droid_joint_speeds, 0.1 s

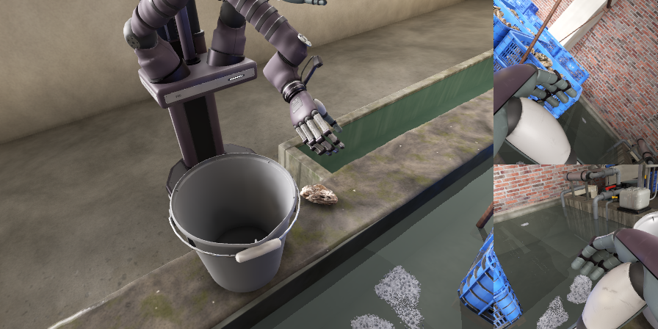R joints -37 64 -20 75 77 -31 -5, 790 74 281, 62 42 -67, 67 -73 16, 88, tips 15 -10 140, 21 93 140, 4 93 141, -13 93 136, -27 96 121. L joints -23 -11 0 147 29 -49 43, 529 147 573, 78 -62 -8, -62 -78 -9, 114, tips 15 24 137, 21 -109 141, 4 -109 141, -13 -110 136, -28 -111 118. Torso joints 501. Camera 1179 -396 685, -69 35 -64, 52 85 -9

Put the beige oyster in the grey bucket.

[0.21, 0.16, 0.35, -0.26, 0.93, -0.52, -1.02, 0.23, 0.000, 0.000, 0.000, 0.000, 0.000, 0.000, 0.000, 0.000, 0.000, 0.000, 0.000, 0.000, 0.000, 0.000, 0.000, 0.00, 0.00, 0.00, 0.00, 0.00, 0.00, 0.00, 0.00, 0.000, 0.000, 0.000, 0.000, 0.000, 0.000, 0.000, 0.000, 0.000, 0.000, 0.000, 0.000, 0.000, 0.000, 0.000, 0.000]
